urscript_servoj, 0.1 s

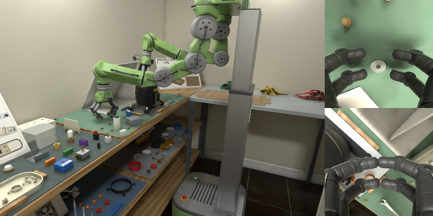R joints -23 -7 89 33 136 132 -158, 524 8 996, 13 12 -98, 70 -71 1, 0, tips 18 -7 130, 18 6 130, -18 11 129, -18 -7 129. L joints 26 11 42 49 135 127 -12, 523 418 845, 0 0 -100, 50 87 0, 36, tips 18 26 131, 18 -26 131, -18 -26 131, -18 26 131. Torso joints 722. Base. Camera -214 1314 1248, 39 -87 -29, -91 -42 2
servoj([-0.4034, -0.1254, 1.5458, 0.5738, 2.3656, 2.2953, -2.7623]) # right
rq_move(255) # right
set_thumb([0.018, -0.007, 0.130]) # right
set_index([0.018, 0.006, 0.130]) # right
set_middle([-0.018, 0.011, 0.129]) # right
set_ring([-0.018, -0.007, 0.129]) # right
servoj([0.4617, 0.1833, 0.7342, 0.8630, 2.3495, 2.2252, -0.2086]) # left
rq_move(182) # left
set_thumb([0.018, 0.026, 0.131]) # left
set_index([0.018, -0.026, 0.131]) # left
set_middle([-0.018, -0.026, 0.131]) # left
set_ring([-0.018, 0.026, 0.131]) # left
set_torso([0.722])
set_base([0.000, 0.000, 0.0000])

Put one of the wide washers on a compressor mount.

servoj([-0.4033, -0.1264, 1.5465, 0.5743, 2.3655, 2.2955, -2.7626]) # right
set_thumb([0.018, -0.005, 0.129]) # right
set_index([0.018, 0.003, 0.129]) # right
set_middle([-0.018, 0.010, 0.129]) # right
set_ring([-0.018, -0.006, 0.129]) # right
servoj([0.4614, 0.1901, 0.6907, 0.8684, 2.3838, 2.1696, -0.1739]) # left
set_middle([-0.018, -0.026, 0.130]) # left
set_ring([-0.018, 0.026, 0.130]) # left
set_base([0.000, 0.000, -0.0003])
